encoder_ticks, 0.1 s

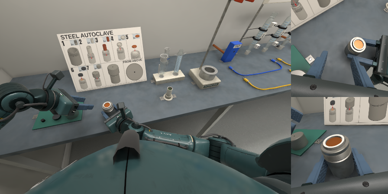R joints 26 12 -73 102 -27 -45 -121, 436 130 30, 76 57 -30, 60 -80 0, 49. L joints 15 57 -19 129 -115 69 -1, 427 206 109, 45 -45 -77, -71 -71 -1, 50. Torso joints 428. Base. Head -7 49. Camera 107 -9 492, 65 -7 -76, -11 -99 0
2347,2188,1218,3211,1739,1531,676,49,2224,2701,1837,3514,736,2834,2036,50,428,0,0,2048,1973,2610

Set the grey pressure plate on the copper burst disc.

2345,2188,1219,3212,1735,1533,678,39,2061,2787,1968,3484,813,2716,1945,50,428,0,0,2048,1973,2610
